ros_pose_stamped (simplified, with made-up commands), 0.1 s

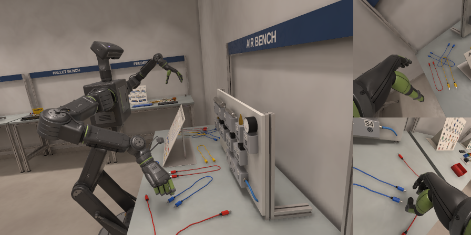R 323 -501 66, 11 14 -98, 63 -78 -4, 16, tips 17 25 106, 17 69 108, 6 44 74, -10 40 66, -21 39 59. L 403 448 412, -1 0 -100, -100 1 1, 96, tips 15 12 123, 21 -106 124, 4 -106 125, -13 -107 122, -28 -104 102. Base. Camera 398 -1228 554, 0 97 -25, 99 -2 -11
right_pose: {position: {x: 0.3230, y: -0.5010, z: 0.0660}, orientation: {x: -0.940, y: -0.329, z: -0.075, w: 0.047}}
right_gripper: {position: 0.0160}
right_thumb: {thumb_x: 0.0170, thumb_y: 0.0252, thumb_z: 0.1064}
right_index: {index_x: 0.0169, index_y: 0.0689, index_z: 0.1080}
right_middle: {middle_x: 0.0063, middle_y: 0.0436, middle_z: 0.0739}
right_ring: {ring_x: -0.0098, ring_y: 0.0401, ring_z: 0.0659}
right_little: {little_x: -0.0215, little_y: 0.0389, little_z: 0.0592}
left_pose: {position: {x: 0.4033, y: 0.4477, z: 0.4123}, orientation: {x: 0.705, y: -0.709, z: -0.001, w: 0.004}}
left_gripper: {position: 0.0960}
left_thumb: {thumb_x: 0.0150, thumb_y: 0.0120, thumb_z: 0.1231}
left_index: {index_x: 0.0211, index_y: -0.1056, index_z: 0.1242}
left_middle: {middle_x: 0.0040, middle_y: -0.1062, middle_z: 0.1253}
left_ring: {ring_x: -0.0125, ring_y: -0.1069, ring_z: 0.1215}
left_little: {little_x: -0.0281, little_y: -0.1044, little_z: 0.1022}
base: {forward: 0.0000, left: 0.0000, turn_left: 0.000}

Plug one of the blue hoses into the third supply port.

right_pose: {position: {x: 0.3256, y: -0.4973, z: 0.0696}, orientation: {x: -0.972, y: -0.210, z: -0.085, w: 0.057}}
right_gripper: {position: 0.0161}
right_thumb: {thumb_x: 0.0174, thumb_y: 0.0256, thumb_z: 0.1065}
right_index: {index_x: 0.0166, index_y: 0.0690, index_z: 0.1080}
right_middle: {middle_x: 0.0063, middle_y: 0.0440, middle_z: 0.0732}
right_ring: {ring_x: -0.0098, ring_y: 0.0400, ring_z: 0.0659}
right_little: {little_x: -0.0213, little_y: 0.0389, little_z: 0.0592}
left_pose: {position: {x: 0.4038, y: 0.4477, z: 0.4124}, orientation: {x: 0.705, y: -0.709, z: -0.001, w: 0.005}}
